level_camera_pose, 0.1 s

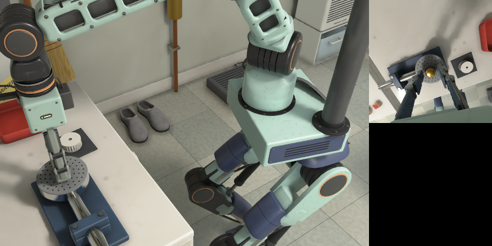R -243 581 552, 0 100 1, -44 0 90, 46. Base. Camera 678, 0 66 75, 100 0 0
R439645388500600501456500590046 B500500500

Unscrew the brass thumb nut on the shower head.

R439645388500600501456499590006
